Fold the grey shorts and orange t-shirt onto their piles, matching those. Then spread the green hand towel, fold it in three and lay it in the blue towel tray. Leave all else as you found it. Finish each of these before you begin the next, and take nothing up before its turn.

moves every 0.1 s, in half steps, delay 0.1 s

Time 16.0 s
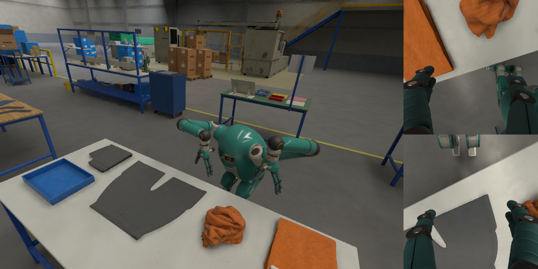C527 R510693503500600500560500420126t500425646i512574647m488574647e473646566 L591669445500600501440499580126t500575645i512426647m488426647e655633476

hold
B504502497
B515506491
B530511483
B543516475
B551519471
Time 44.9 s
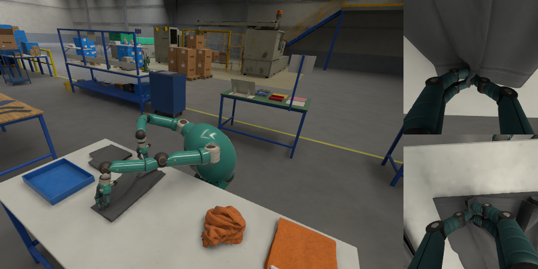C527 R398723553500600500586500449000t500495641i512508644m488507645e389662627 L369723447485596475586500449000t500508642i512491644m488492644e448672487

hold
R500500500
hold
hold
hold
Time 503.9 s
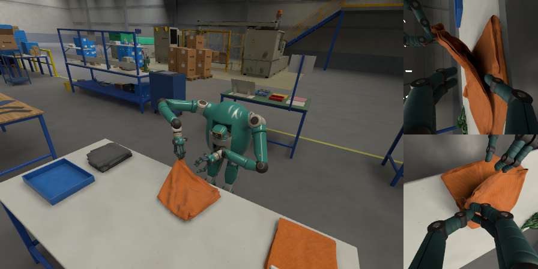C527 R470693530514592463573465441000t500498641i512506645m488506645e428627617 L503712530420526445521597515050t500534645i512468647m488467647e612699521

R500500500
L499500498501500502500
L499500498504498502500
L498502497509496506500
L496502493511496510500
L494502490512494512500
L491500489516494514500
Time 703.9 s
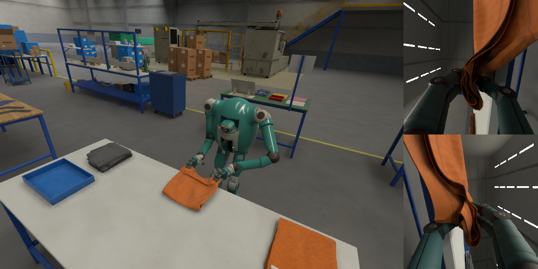C527 R485721541460482410508402516003t500485647i512505647m488506647e530722664 L534721509435495424497600496001t500512646i512492648m488494647e639693545

R499486498500502500500e506500499 L499484498503500498500
R501486502511498495500e521500504 L499484498508500493500
R501490502510498497500e513500506
Re492500507
Re481502507 L500500500
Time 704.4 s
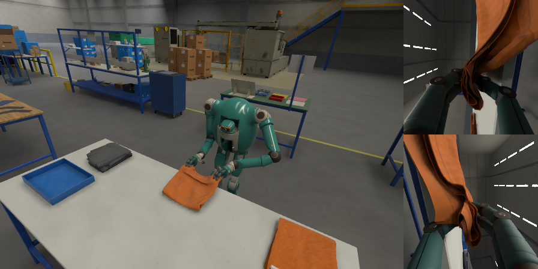C527 R485719541459486410506401513003t500485646i512505647m488506647e532722665 L534719509435499424500600499001t500512646i512492648m488494647e641691543

Re476502507
Re475502508
Re470500509
Re464500510
Re455498511
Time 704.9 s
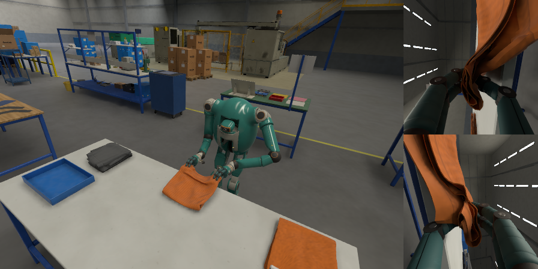C527 R485719541459486410506401513003t500485646i512505647m488506647e524722667 L534718509435499424500600499001t500512646i512492648m488494647e641691543

R500500500e445498510
Re434494507
Re429490506
Re423484500 L500498500
Re420480495
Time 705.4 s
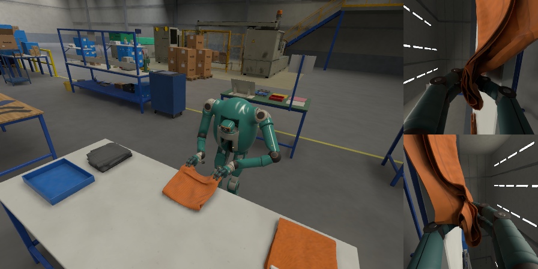C527 R485719541459486410506401513003t500485646i512505647m488506647e506720668 L534718509435499424500600499001t500512646i512492648m488494647e641691543

R500500500e419474491
R502500499e421470485
Re424466479
R500502500502498499500e428462474
Re432458469
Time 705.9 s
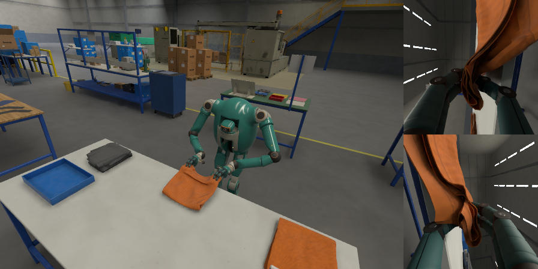C527 R485719541459486410506401513003t500485646i512505647m488506647e485711663 L534719509435499424500600499001t500512646i512492648m488494647e641691543

R499494498506500499500e441460473 L500496500502500499500
R497486499516496492500e453466491 L502490499507500496500
R497476499526492489500e459468506 L501480497511500491500
R499472498529492487500e460466503 L499474498511500491500
R500466496528494488500e457462491 L498468497514500489500
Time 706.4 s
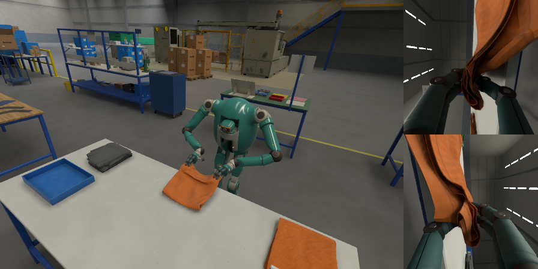C527 R484715541463504407499400496003t500485647i512505647m488505647e472702660 L534715509435507425505600505001t500512646i512493648m488494647e642687541

R497452490528496488500e454454474 L497454490518500484500
R492434484529498490500e450442460 L491436485522500482500
R489422478529500490500e452428447 L488424479522500482500
R485414476529500490500e455420441 L484416477524500481500
R484412474530500488500e460416438 L484414474524500481500
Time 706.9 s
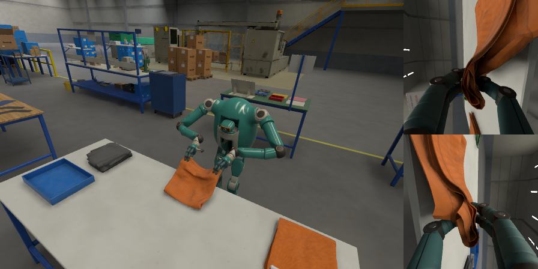C527 R482697536466531411490405471003t500485647i512505647m488505647e459685649 L532698505438531428521595524001t500512646i512493647m488495647e640669530

R486418473530500488500e469418437 L483420475525500480500
R485420472528500488500e479418438 L482420474525500480500
R481420469528500488500e485416441 L482420471524500481500
R483418468530500488500m500476486 L484422470523498479500
R484418470529500490500i500475486 L482420471524498481500
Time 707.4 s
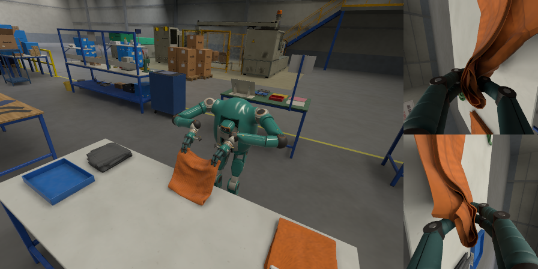C527 R477676528470557423480418447003t500485647i512504647m488505646e454663632 L527677497447557437537582542001t500512646i512493647m488495647e633646524

R484420470526500489500 L482420474524500481500
R483420468524500490500 L482422474520500483500
R483418468523500491500 L482422474518500484500
R485418472521500492500 L484422477519500486500
R486418478519500493500 L489422481518500487500e454442509
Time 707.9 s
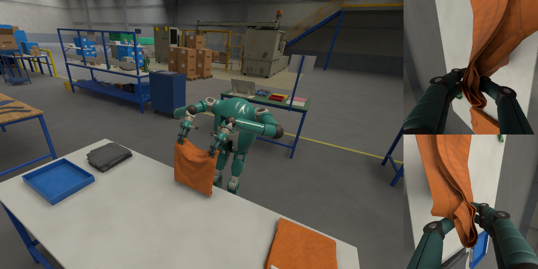C527 R473654520476575438473434430003t500485647i512504647m488504646e459643617 L523656490457575450549566557001t500512646i512493647m488495647e621630523

R491418485517500494500 L493422488514500489500
R495424491513500494500 L496424493509500492500
R500436496510500497500 L497436495508500493500
R498450497 L498450497504500495500
R499466498503500501500 L499468498502500496500
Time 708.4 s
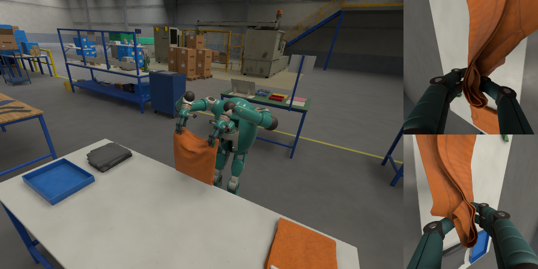C527 R472635518480582447471443423003t500485647i512504647m488504646e466628610 L522637488463582457554557562001t500512646i512493647m488495647e611618526

R498486501502500499500 L500486500
R500496500
hold
hold
hold
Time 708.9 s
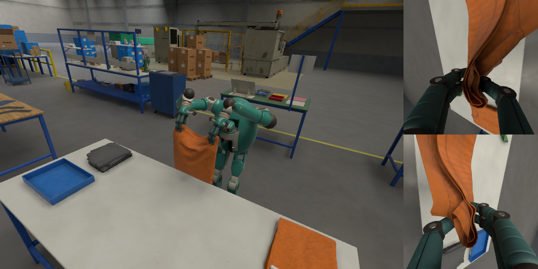C527 R471634518480583447471444423003t500485647i512504647m488504646e467626609 L521636488463583457554556562001t500512646i512493647m488495647e610617527

hold
hold
hold
hold
hold
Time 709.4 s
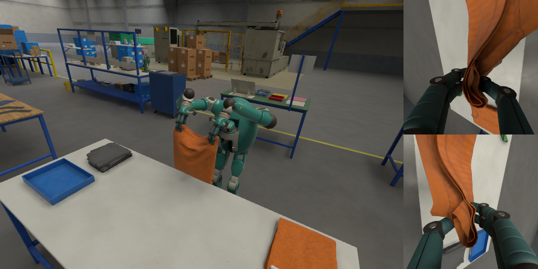C527 R471634518480583447471444423003t500485647i512504647m488504646e467626609 L521636488463583457554556562001t500512646i512493647m488495647e610617527

hold
hold
hold
hold
hold
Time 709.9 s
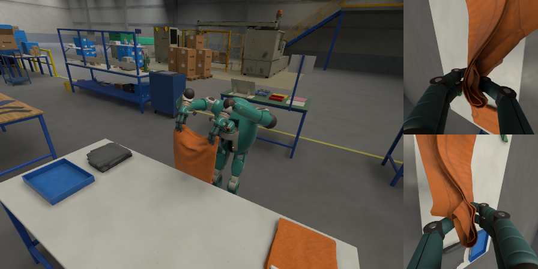C527 R471634518480583447471444423003t500485647i512504647m488504646e467626609 L522636488463583457554556562001t500512646i512493647m488495647e610617527

hold
hold
hold
hold
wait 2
B500501500
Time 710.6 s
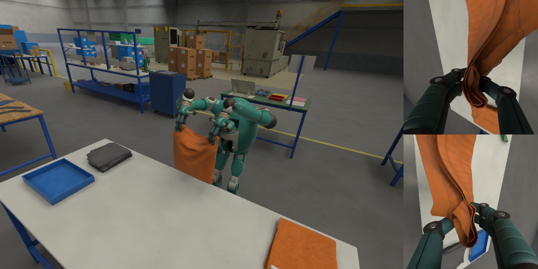C527 R471634518480583447471444423003t500485647i512504647m488504646e467626609 L522636488463583457554556562001t500512646i512493647m488495647e610617527

B501503500
B501505500
B501507500
B502509500
B502511500
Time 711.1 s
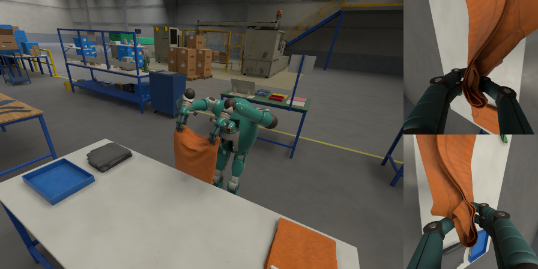C527 R473634516480583447471444423003t500485647i512504647m488504646e469626607 L523636487464583457554556562001t500512646i512493647m488495647e613617525

B502513500
B502516500
B503517500
B503519500
B504521501
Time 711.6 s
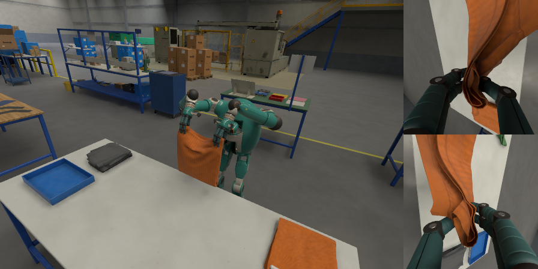C527 R480634511480583447471444423003t500485647i512504647m488504646e476626601 L530636481463583457554556562001t500512646i512493647m488495647e619617519

B504523501
B504524500
B504525500
B505527500
B505529500
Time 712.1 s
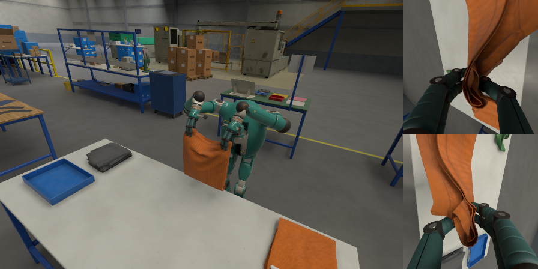C527 R490634502480583447471444423003t500485647i512504647m488504646e486626592 L540636473464583457554556562001t500512646i512493647m488495647e630617510

B505531500
B505532500
B506533500
B506534501
B506535501
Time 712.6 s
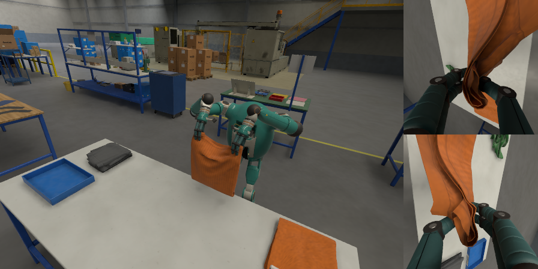C527 R503634491480583447471444423003t500485647i512504647m488504646e499626580 L553635461464583457554556562001t500512646i512493647m488495647e643617499

B506536500
B506537500
B506538500
B506539500
B507539501
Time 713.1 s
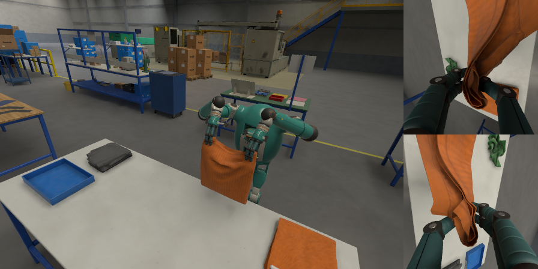C527 R519634478480583447471444423003t500485647i512504647m488504646e515626567 L569636448464583457554556563001t500512646i512493647m488495647e659617485

B507540501
B507540500
B507540500
B507540500
B507541500
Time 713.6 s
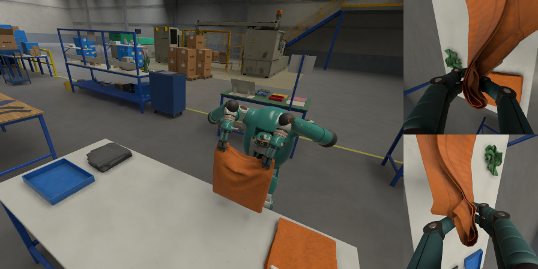C527 R536634463480583447471444423003t500485647i512504647m488504646e532626552 L586636433464583457554556563001t500512646i512493647m488495647e676617471

B507541501
B506541501
B506540500
B507540500
B507539500
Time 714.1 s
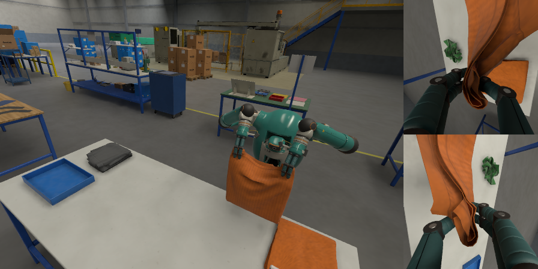C527 R553634448480583447471444423003t500485647i512504647m488504646e549626538 L604636419464583457554556563001t500512646i512493647m488495647e694617456

L499500498 B507539500
B506538501
B506537501
B506536500
B506536500
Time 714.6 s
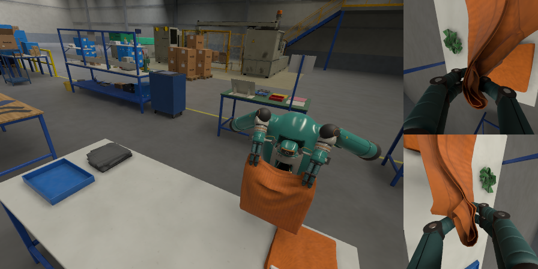C527 R570634434480583447471444423003t500485647i512504647m488504646e565626524 L620635405464583457554556563001t500512646i512493647m488495647e710617443

B506535500
B506533500
B505532500
B505531501
B505530501
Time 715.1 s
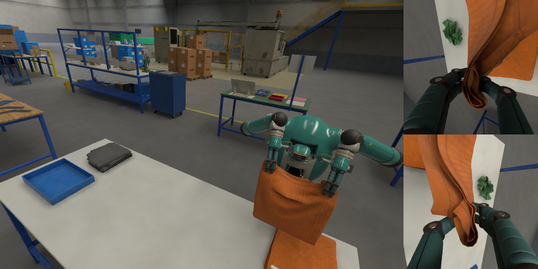C527 R584634422480583447471444422003t500485647i512504647m488504646e580626512 L634636393464583457554556563001t500512646i512493647m488495647e724617431

B505528500
B505526500
B504525500
B504523500
B503521500
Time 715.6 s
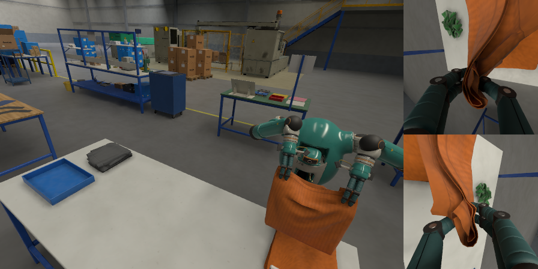C527 R595634413480583447471444422003t500485647i512504647m488504646e590626503 L645636383464583457554556563001t500512646i512493647m488495647e735617422

B503519500
B503518500
B503516500
B502514501
B502512501
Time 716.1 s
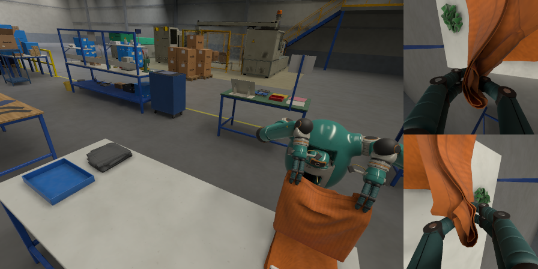C527 R603634406480583447471444422003t500485647i512504647m488504646e598626497 L653636377464583457554556563001t500512646i512493647m488495647e742617416

B502510500
B502508500
B501506500
B500504500
hold
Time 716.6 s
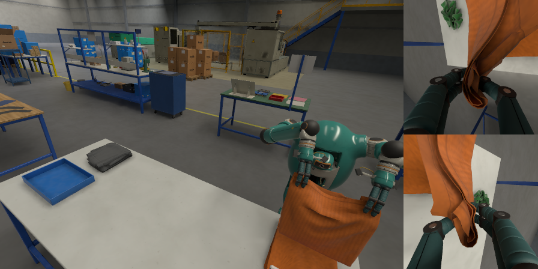C527 R607634403480583447471444422003t500485647i512504647m488504646e601626494 L657636373464583457554556563001t500512646i512493647m488495647e746617413

hold
hold
hold
hold
hold
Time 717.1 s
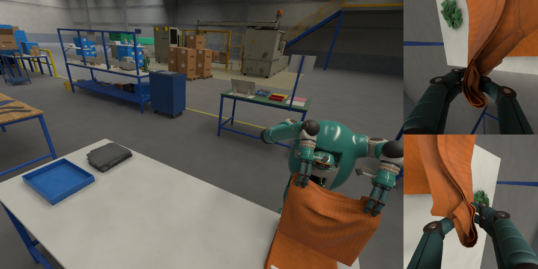C527 R607634403480583447471444422003t500485647i512504647m488504646e601626494 L657636374464583457554556563001t500512646i512493647m488495647e746617413

hold
hold
hold
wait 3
R501500506 L503500505
R505502513502500499500 L504500511502500499500
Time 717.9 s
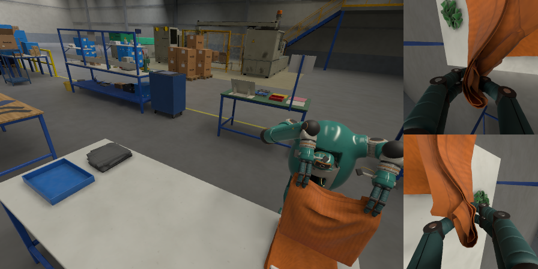C527 R607634403480583447471444422003t500485647i512504647m488504646e601626494 L657636374464583457554556563001t500512646i512493647m488495647e746617413

R508502521503500498500 L507500519503500498500
R508502525506500499500 L510500524502500496500
R509504532506500499500 L512502528504500495500
R513506534506502499500 L514504531505502497500
R513506534505502497500 L514504531505502497500
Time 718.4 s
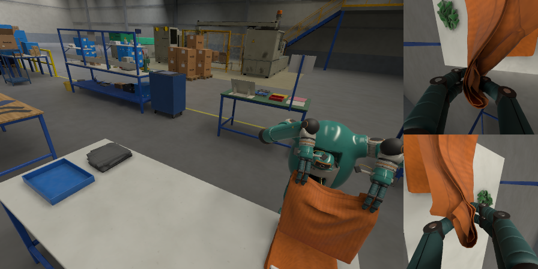C527 R609635410481585450471447421003t500485647i512504647m488504646e598628497 L660636380466585459555553564001t500512646i512493647m488495647e748617413

R513506534507500496500e487494517 L514504531505500497500
R515508533508500498500e484484521 L514504531506500494500
R515506533506500499500e485480523 L515506533
R517508532506500499500e485482523 L517506532505500497500
R518504531505500497500e488476523 L517504529505500497500
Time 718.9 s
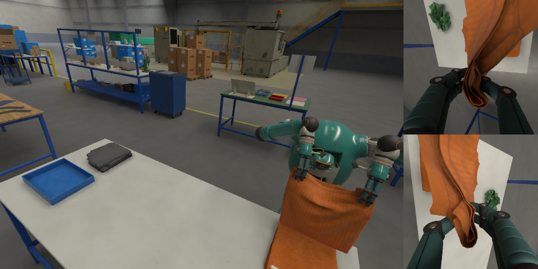C527 R613637419483588455469452418003t500485647i512504647m488504646e594624502 L664638389469587463557549566001t500512647i512493647m488495647e751617413

R518510531507500496500e488478523 L520508530506500494500
R517508532508500498500e490478522 L518508531506500494500
R518510534508500498500e489480521 L518510531507500496500
R517508532505500497500e491488517 L520510530505500497500
R518510531505500497500e492496514 L520510530504500495500
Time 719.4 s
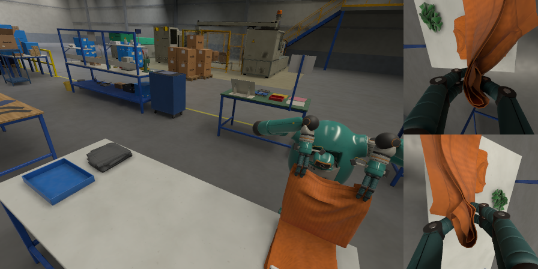C527 R618639428485590460468457416002t500485647i512504647m488504646e591620508 L669640397472590468559543569001t500512647i512493647m488495647e755617412

R518510531506500499500e495490515 L518508531504502495500
R517516529508500498500e495486515 L517516529507500496500
R515512526507500496500e495488515 L516514528505500497500
R514518524507500496500 L514520524504500495500
R513522522506500499500 L512522521504500495500
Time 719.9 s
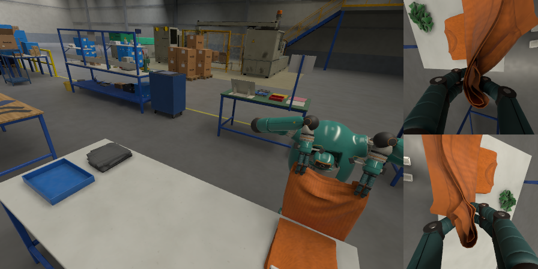C527 R623643436487593465467462414002t500485647i512504646m488504646e589618512 L674644405475592471561538570001t500512647i512493647m488495647e758618412

R511526519 L511524519505500497500
R509524515503500498500 L509522515503500498500
R507520512503500498500 L507520512
R505514509 L505516509502500499500
R502508503 L502508503502500499500
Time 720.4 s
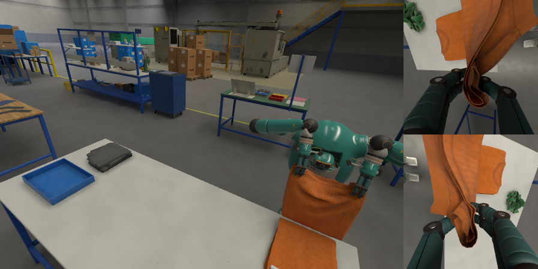C527 R625649440488594468466465412002t500485647i512504646m488504646e588620513 L677650409477594474561535571001t500512647i512493647m488495647e759621411

hold
hold
hold
hold
hold
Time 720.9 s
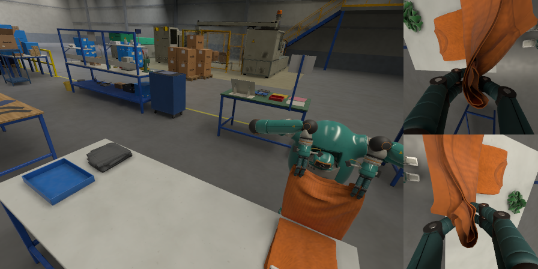C527 R625650440488594468466466412002t500485647i512504646m488504646e588621513 L677651410478594474562534571001t500512647i512493647m488495647e759621411

hold
hold
hold
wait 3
R498502497502500499500 L498502497
R495504491 L495504491
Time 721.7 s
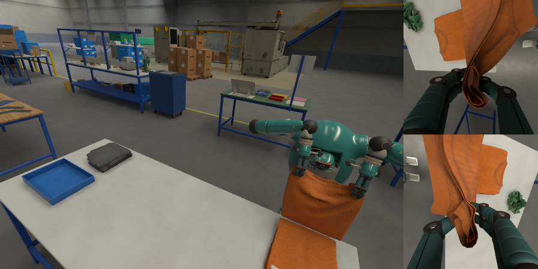C527 R625650440488594468466466412002t500485647i512504646m488504646e588621513 L677651409478594474562534571001t500512647i512493647m488495647e759621411

R492508486503500501500 L492508486502500499500
R490510483503498501500 L490510480
R488512479 L489514478502500496500
R487514478502500499500 L487516478
R487518478 L487518478
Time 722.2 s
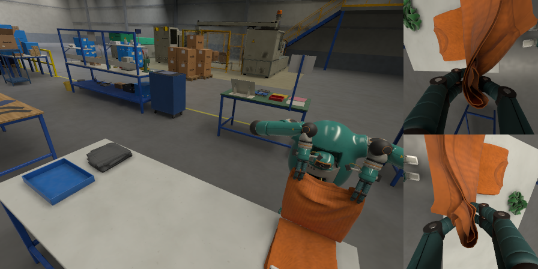C527 R622653435488595470467468411002t500485647i512504646m488504646e589622511 L674654404479595476562532571001t500512647i512493647m488495647e756623411

R488520479502500499500 L487520478
R488520479 L488520479502500499500
R487520478502500499500m500477487 L488520479
R488520479 L488520479
R488518479502500499500 L488520479502500499500
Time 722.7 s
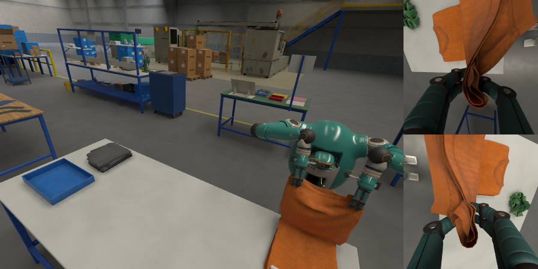C527 R619658429489595471466469411002t500485647i512504646m488504646e590626508 L670659398480595476562531572001t500512647i512493647m488495647e754626411

R488518479 L488520479
R487520478503500501500 L488518479
R487520478 L489518478501500497500
R489518478502500499500 L488520477e487502501
R488518479 L487520478502500499500
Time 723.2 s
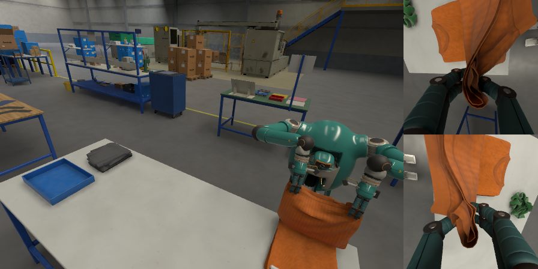C527 R616664424490596473466471410002t500485647i512504646m488504646e592628505 L667665392481596478563529572001t500512647i512493647m488495647e750628411

R488520479 L488518479
R488518479502500499500 L489520481502500499500
R488520479 L488520479
R488520479503500501500 L489520478
R488522479 L489522478501500497500
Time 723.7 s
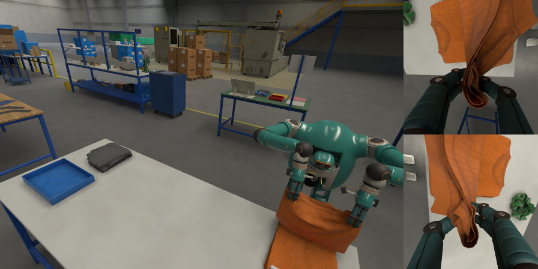C527 R612669418490596475466473410002t500484647i512504646m488504646e594631501 L664670387482596479563528573001t500512647i512493647m488495647e747631411

R489520478502500499500 L489522481
R490520480 L489520481502500499500
R489520481 L489520481
R489522481502500499500 L489522478
R488522479 L489522481502500499500
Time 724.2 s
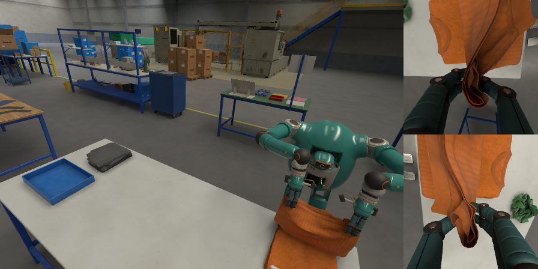C527 R609675412491597476465475410002t500484647i512504646m488504646e597633497 L661676381483597480563526573001t500512647i512493647m488495647e742633412

R488522479 L489522481
R490520483503500501500 L490520483501500497500
R491518485 L493520484
R495512487 L495512487
R495508491 L495510491
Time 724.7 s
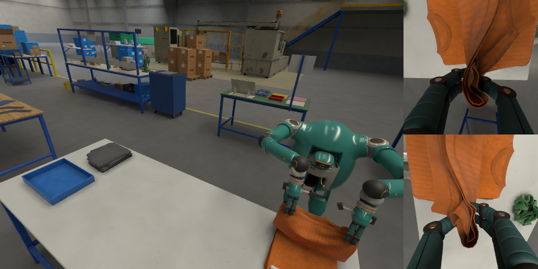C527 R607680408491597478465476409002t500484647i512504646m488504646e600635494 L658681377484597481564524573001t500512647i512493647m488495647e737635413

R498504497
hold
hold
R500500500
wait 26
R501502502
R503502505 L502500503 B502500500
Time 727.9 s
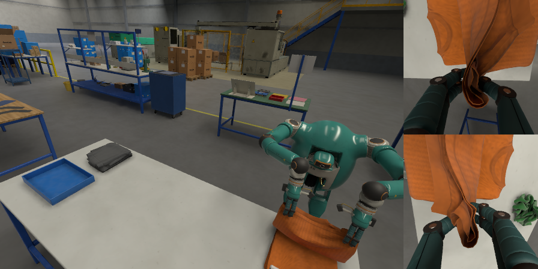C527 R606681407491597478465476409002t500484647i512504646m488504646e601636493 L658682376484597481564525573001t500512647i512493647m488495647e736636413

R504500507 L504500507 B504500500
R504500507 L507500508 B505500500
R506500510502500499500e492494510 L508500509502500499500 B507500500
R508500514 L508498514 B508500500
R509498515 L509500515 B510500500
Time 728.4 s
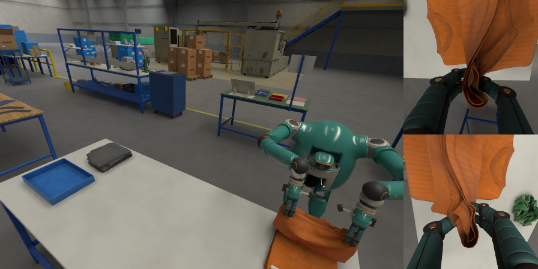C527 R607681408491597478465476409002t500484647i512504646m488504646e597635493 L658682376484597482564524573001t500512647i512493647m488495647e738636410

R511502519 L510502517 B511500500
R512500521 L511500519 B512500500
R513502522 L513500522e523496496 B513500500
R514500524 L516498523e525494495 B514499500
R514500524 L514498524e523498496 B515499500
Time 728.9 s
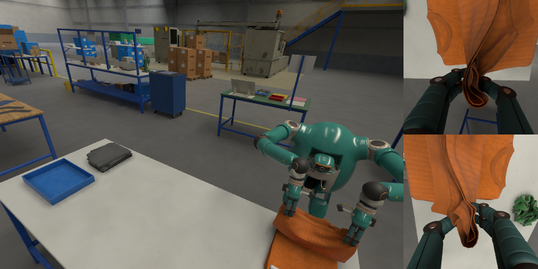C527 R607681407491597478465476409002t500484647i512504646m488504646e590636491 L658682376484597482564524573001t500512647i512493647m488495647e739636402

R515500526 L515500526e521502497 B515500500
R515500526 L516500528e522500498 B516500500
R518498526 L518500526 B516500500
R519500528 L516500528 B516500500
R517502529 L517502529 B517500500
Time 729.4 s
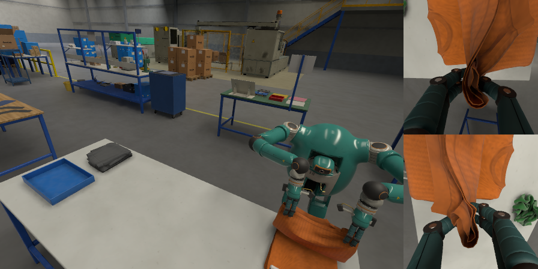C527 R607681407491597478465476409002t500484647i512504646m488504646e582636488 L658682376485597482564524573001t500512647i512493647m488495647e741636394

R516500528 L518498526 B517500500
R515500526502498499500 L515498526 B516500500
R516500528 L516500528 B515500499
R518500526 L516500528 B515500499
R516500523 L514500524 B515500500
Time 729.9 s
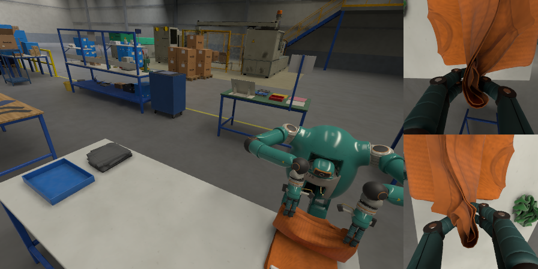C527 R607681407492597478466476409002t500484647i512504646m488504646e575637484 L658682376485597482564524573001t500512647i512493647m488495647e741636386

R512500521 L514500520 B514500500
R512500521 L514500520 B512500500
R512500521 L512498521 B511499500
R511498519 L511498519 B510499500
R508500514 L508500514 B509500500
